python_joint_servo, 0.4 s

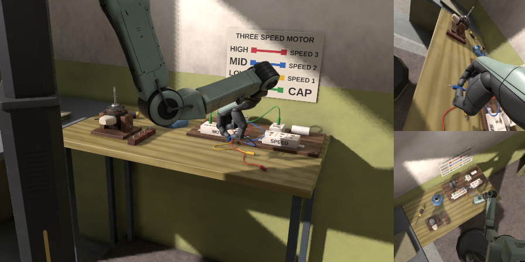R joints -6 11 94 -143 107 87, 484 155 880, 5 -1 -100, -33 94 -3, 0, tips 22 42 128, 25 66 131, 8 53 78, -14 50 70. Torso joints 741. Base. Camera -87 -927 1330, 36 87 -33, 93 -37 2
arm.servo_j([-0.107, 0.186, 1.646, -2.500, 1.876, 1.514])
arm.gripper.move(0.000)
arm.move_thumb(0.022, 0.042, 0.128)
arm.move_index(0.025, 0.066, 0.131)
arm.move_middle(0.008, 0.053, 0.078)
arm.move_ring(-0.014, 0.050, 0.070)
torso.move(0.741)
base.move(0.000, 0.000, 0.000)

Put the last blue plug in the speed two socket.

arm.servo_j([-0.084, 0.176, 1.776, -2.470, 1.687, 1.455])
arm.gripper.move(0.001)
arm.move_thumb(0.023, 0.050, 0.125)
arm.move_index(0.026, 0.059, 0.128)
arm.move_middle(0.008, 0.053, 0.076)
arm.move_ring(-0.014, 0.051, 0.068)
